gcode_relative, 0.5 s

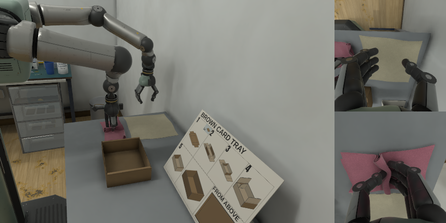R 436 43 19, 0 2 -100, 3 100 2, 5, tips 0 -17 144, 23 3 146, 0 6 146, -23 0 146. L 648 115 125, -2 0 -100, 100 -8 -2, 54, tips 0 37 145, 23 -35 146, 0 -35 147, -23 -35 146. Base. Camera 228 -1029 670, 39 80 -45, 91 -40 8

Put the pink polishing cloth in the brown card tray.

T1 G91 G1 X0.0 Y-0.7 Z19.2 A0.0 B0.0 C0.0 S0.0
T2 G91 G1 X0.0 Y0.0 Z0.0 A0.0 B0.0 C0.0 S54.8
